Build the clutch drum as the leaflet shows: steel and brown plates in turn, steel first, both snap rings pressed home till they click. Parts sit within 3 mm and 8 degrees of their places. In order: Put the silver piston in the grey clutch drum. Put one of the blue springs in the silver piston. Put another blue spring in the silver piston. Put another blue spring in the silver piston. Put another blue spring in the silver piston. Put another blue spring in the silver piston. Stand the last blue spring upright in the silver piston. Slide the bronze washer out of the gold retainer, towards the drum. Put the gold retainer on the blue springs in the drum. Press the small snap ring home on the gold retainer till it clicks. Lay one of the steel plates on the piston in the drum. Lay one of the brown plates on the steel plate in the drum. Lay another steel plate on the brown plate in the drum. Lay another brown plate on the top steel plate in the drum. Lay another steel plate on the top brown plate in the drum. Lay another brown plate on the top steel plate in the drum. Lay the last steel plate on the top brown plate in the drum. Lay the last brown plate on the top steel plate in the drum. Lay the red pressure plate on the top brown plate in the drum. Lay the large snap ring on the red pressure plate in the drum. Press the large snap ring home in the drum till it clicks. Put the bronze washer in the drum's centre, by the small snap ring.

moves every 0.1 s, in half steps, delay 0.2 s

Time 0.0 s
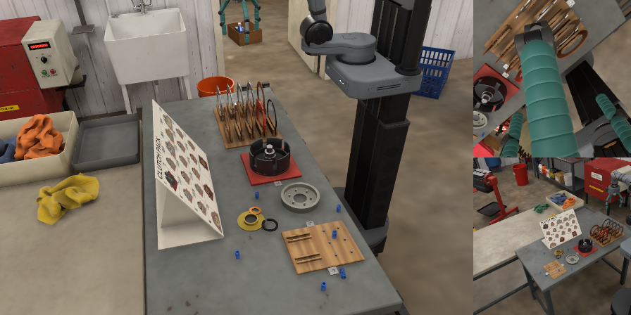C537 R499626604499600500479499598128e558558610

hold
B500503500
B500511500
B500521500
B500532500
B500542501
B500550501
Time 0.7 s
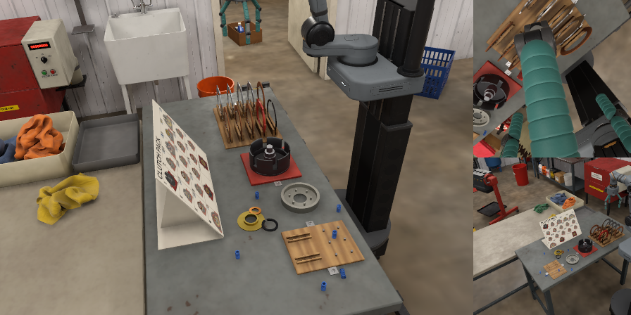C537 R500626599499600500479500598128e559558605

B500556500
B500561500
B500565500
B500567501
B500566501
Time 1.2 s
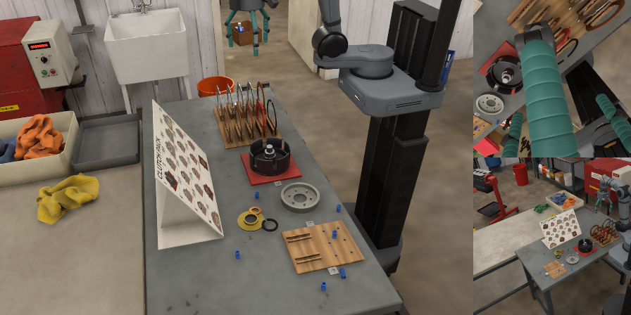C537 R506626569499600500479500598128e565558578

B500564501
B500561500
B500556500
B500549500
B500540501
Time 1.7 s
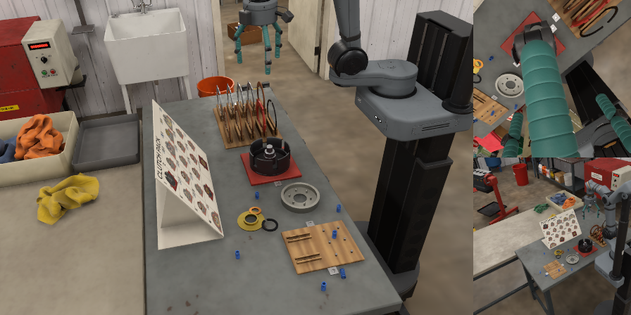C537 R514626534499600501479499598128e572558543

B500531500
B500521500
B500511500
hold
hold
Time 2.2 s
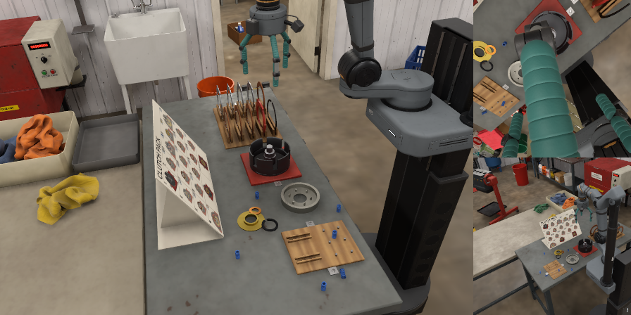C537 R518626516499600501479499598128e576558522

hold
hold
hold
hold
hold
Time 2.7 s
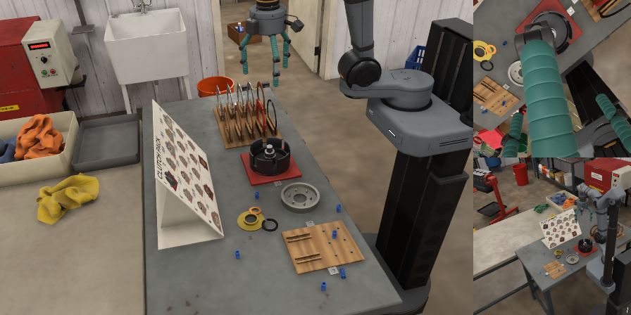C537 R518626516499600500479499598128e576558522

R500504498500500500483
R506526481
R511554463500500500466
R513580454500498500500
R514598448500498500460
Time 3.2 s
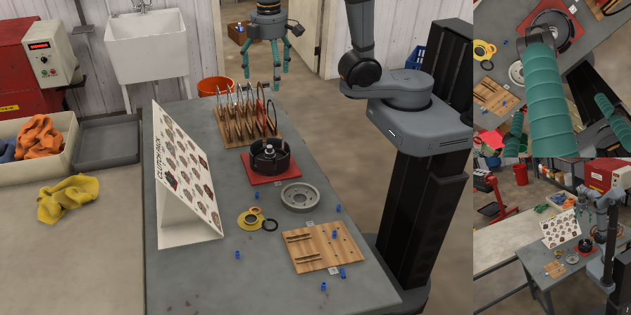C537 R518630513499600500479500598121e577558521

R514606448500498500500
R514606448500498500460
R516606448
R516606448498496502461
R514606450
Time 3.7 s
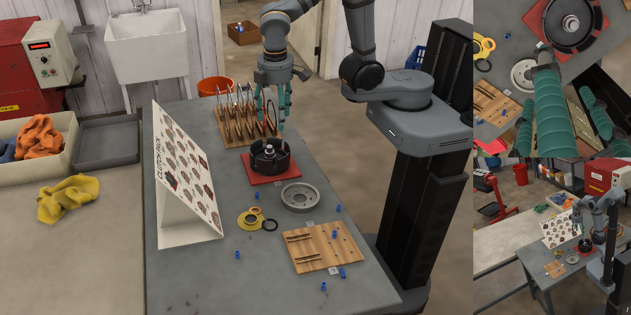C537 R522658499500600501477499597077e574558514

R514606450498498502469
R514606450500498500500
R513602452
R510586459498498502500
R508564471
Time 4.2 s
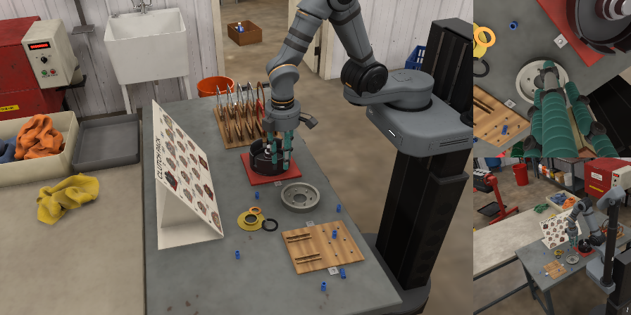C537 R526687485501600501475499597033e559564500

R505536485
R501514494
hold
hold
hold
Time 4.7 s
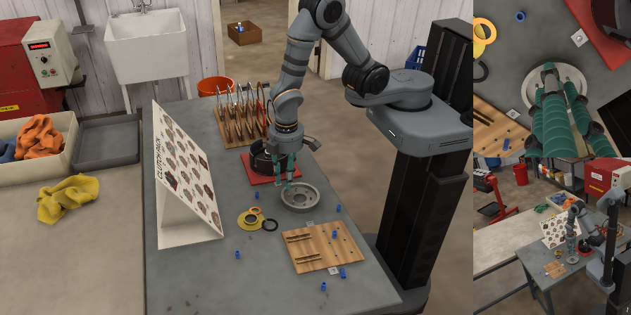C537 R528699480500600500474500597033e549572490

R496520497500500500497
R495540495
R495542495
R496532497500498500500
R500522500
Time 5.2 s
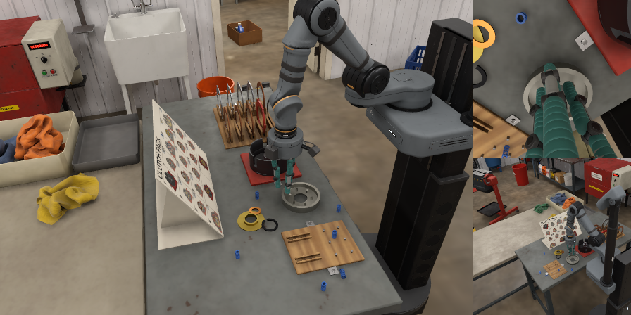C537 R527705479500600500474500597030e546575488

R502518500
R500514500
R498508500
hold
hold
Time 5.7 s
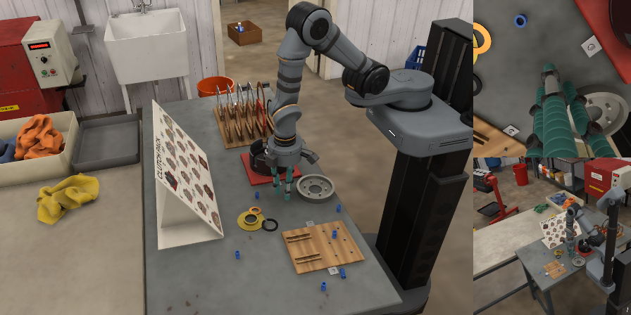C537 R527710479500600500473500596030e541580486

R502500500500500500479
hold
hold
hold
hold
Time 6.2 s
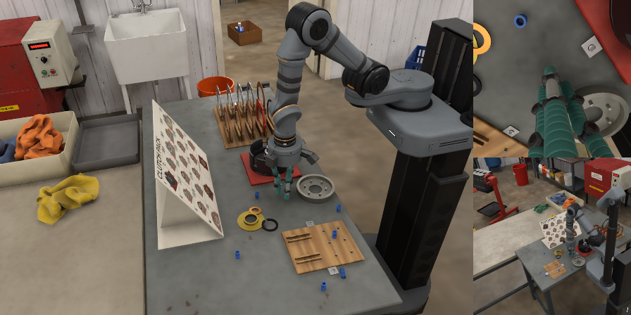C537 R527711479500600500473500596018e541580486

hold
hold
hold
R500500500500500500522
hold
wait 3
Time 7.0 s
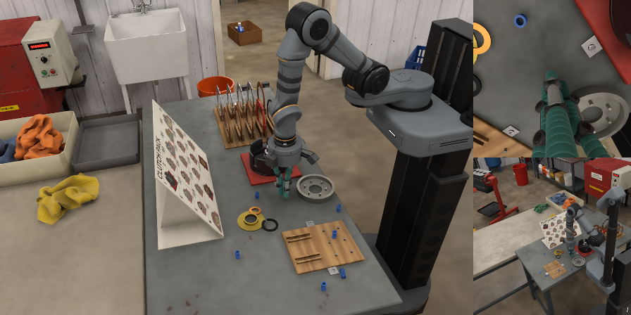C537 R527711479500600500473500596012e541580486

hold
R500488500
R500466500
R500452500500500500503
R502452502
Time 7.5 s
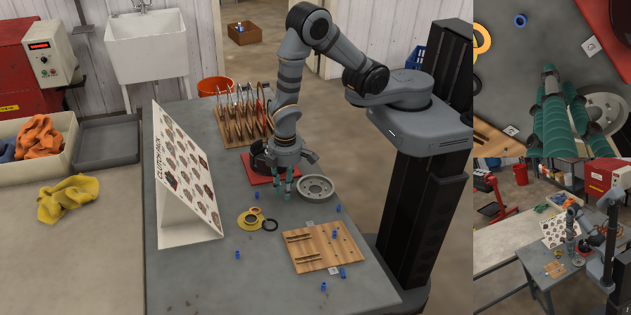C537 R527710479500600500473500596029e541579486

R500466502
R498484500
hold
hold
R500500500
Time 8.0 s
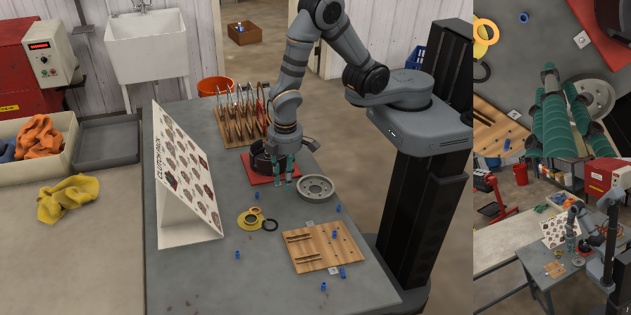C537 R527699479500600500473500596032e548572490

hold
hold
R527492519
R550486536
R547490533
R530500522
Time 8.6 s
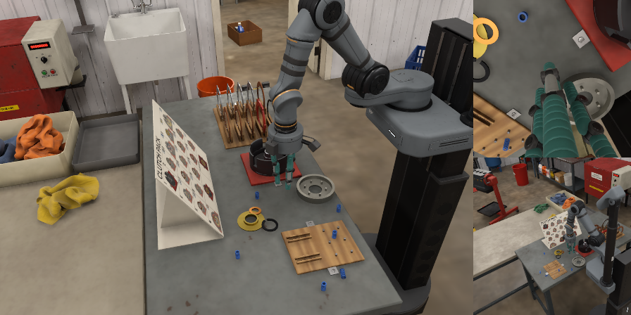C537 R529699480501600500473500596032e550571491

R520506514
R516508513
R516506513e501504516
R520506514e505506527
R516504513500500500500e508504522
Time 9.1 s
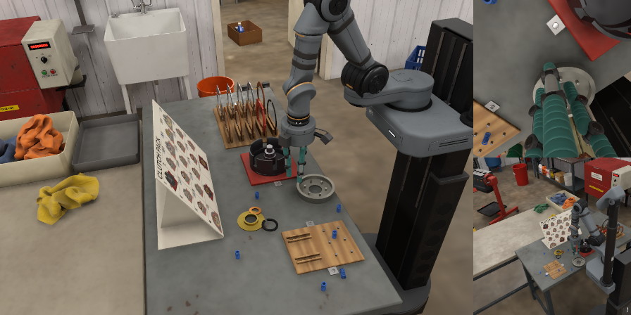C537 R537699487500600500473500596032e553568494

R509502508e504502511
Re503500507
hold
hold
hold
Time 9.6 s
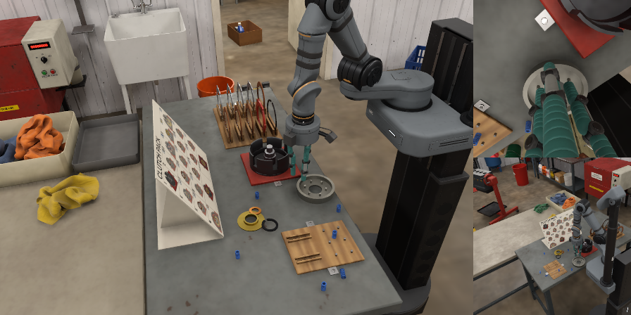C537 R540700489500600500473500596032e554569498

hold
R500520498500500500497
R500538498e472530485
R500540498e474532485
R500532500e483528491
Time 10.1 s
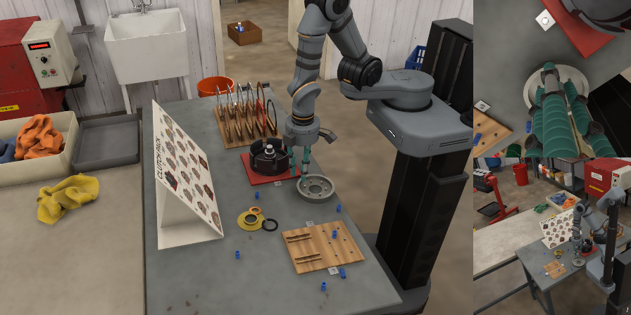C537 R541701489500600500473500596031e553570497

R500524500e491522496
R500518500e494514499
R500512500e496514499
R500508500e498508500
Re502500502
